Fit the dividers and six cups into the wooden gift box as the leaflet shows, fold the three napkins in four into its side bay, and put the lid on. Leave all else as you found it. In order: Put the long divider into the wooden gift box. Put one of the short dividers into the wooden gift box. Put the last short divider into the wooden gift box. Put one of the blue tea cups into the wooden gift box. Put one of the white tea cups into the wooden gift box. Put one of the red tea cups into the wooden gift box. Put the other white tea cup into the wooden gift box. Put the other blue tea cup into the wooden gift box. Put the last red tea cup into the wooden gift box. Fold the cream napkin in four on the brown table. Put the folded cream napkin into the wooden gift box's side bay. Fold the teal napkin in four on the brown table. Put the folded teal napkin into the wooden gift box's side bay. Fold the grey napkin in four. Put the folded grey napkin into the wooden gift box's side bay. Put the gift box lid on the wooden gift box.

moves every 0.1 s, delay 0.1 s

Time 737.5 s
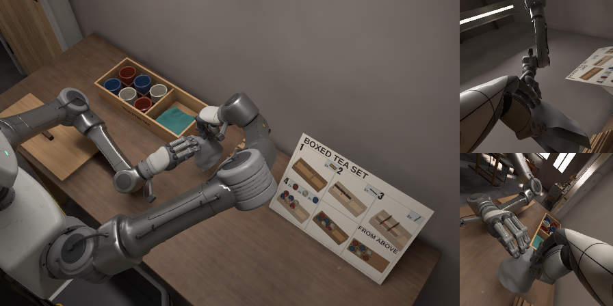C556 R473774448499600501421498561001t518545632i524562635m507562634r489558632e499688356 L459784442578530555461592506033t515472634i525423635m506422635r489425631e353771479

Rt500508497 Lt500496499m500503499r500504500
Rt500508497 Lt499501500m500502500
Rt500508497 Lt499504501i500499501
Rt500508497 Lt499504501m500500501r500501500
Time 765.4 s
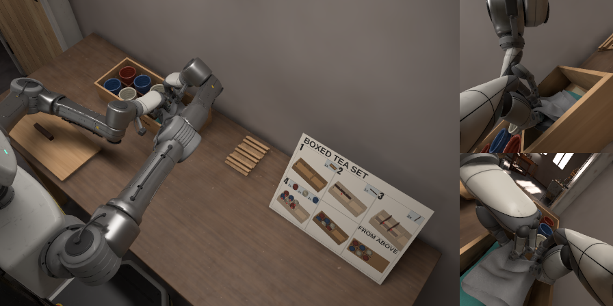C556 R437802513499600501421498561001t518545632i524563635m507562634r489558632e453733415 L427804502516592537434537435000t517457634i526442636m507440636r489449631e316766488

Rt500508497 Lt501487495
Rt500508497 Lt501487495
Rt500508497 Lt501487495
Rt500508497 Lt501487496
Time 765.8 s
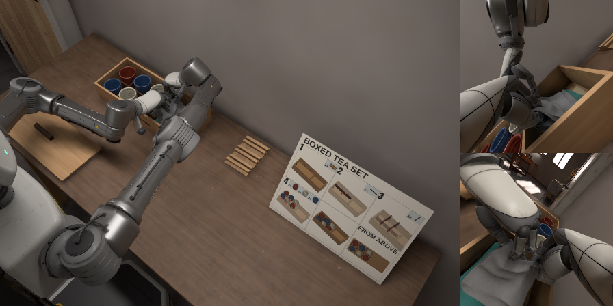C556 R437802513499600501421498561001t518545632i524563635m507562634r489558632e453734415 L427804502516592537434537435000t517457634i526442636m507440636r489449631e316766488

Rt500508497 Lt501487496
Rt500508497 Lt501487496
Rt500508497 Lt501487495
Rt500508497 Lt501487495i498509497
Rt500508497 Lt501487495
Rt500508497 Lt501487495
Rt500508497 Lt501487495
Rt500508497 Lt501487495
Rt500508497 Lt501487495
Rt500508497 Lt501487495
Rt500508497 L500499499t501489496i498507497m500505498r500498500
Rt500508497 L501499500t500498499i499499499m500499499r500492501
Rt500508497 L501498500t499507500i499492499m500493499r500489500
Rt500508497 L501496500t498510500i500490500m499492499r500486501
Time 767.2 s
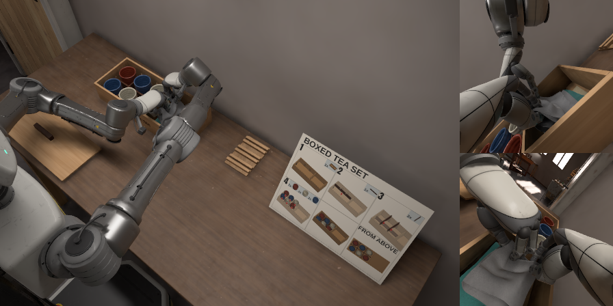C556 R437802513499600501421498561001t518545632i524563635m507562634r489558632e453734415 L427804502516592537434537435002t517458634i525440635m507438635r489442632e316766488

Rt500508497 L501495499i500491500r500491500
Rt500508497 L501495498i500496501r500494500
Rt500508497 L500496498
Rt500508497 L499495497
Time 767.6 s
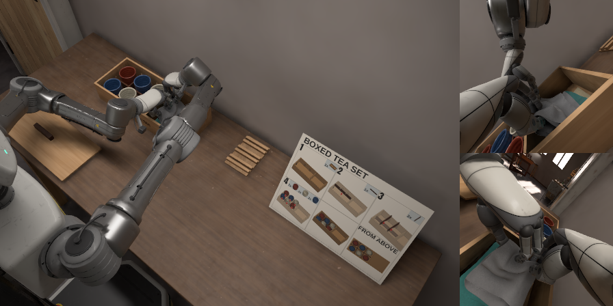C556 R437802513499600501421498561001t518545632i524563635m507562634r489558632e453734415 L428802502516592537434537435018t516467634i525432636m506432635r489432632e316765488

Rt500508497 L498495496
R499499496t500508497 L498495496
R499500496t500508497 L498495496
R499501497t500508497 L497494495
